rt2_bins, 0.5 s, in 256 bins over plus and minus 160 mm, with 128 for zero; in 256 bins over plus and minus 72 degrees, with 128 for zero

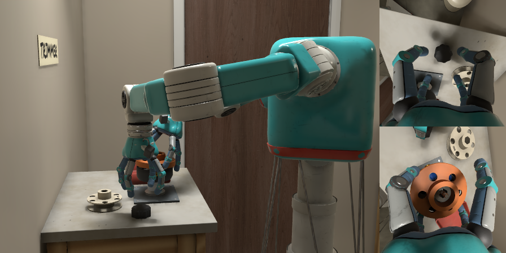R 427 166 102, 31 34 -89, 74 -68 0, 102, tips 0 -60 123, 75 0 122, 0 56 124, -75 0 122. L 406 322 71, -1 0 -100, 17 99 0, 74, tips 0 43 123, 43 0 123, 0 -44 123, -44 0 123. Base. Camera 19 1260 388, 27 -95 -16, -96 -27 0

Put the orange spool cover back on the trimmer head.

0 130 128 130 125 134 126 78 128 128 128 128 128 128 128 128 128 128 128 128 128 128 128 128 128 128 105 128 128 128 128 128 128 128 128 128 128 128 128 128 128 128
